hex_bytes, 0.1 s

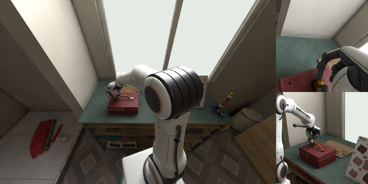R -201 584 574, -2 100 2, -63 -3 77, 0, tips 12 51 155, 38 79 158, 9 63 99, -14 59 88, -31 58 79. Base. Camera 709, 0 67 74, 100 0 0

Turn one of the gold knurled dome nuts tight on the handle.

800800800800800800FFF8117F78037F280C804800800800800800800800800800800800800
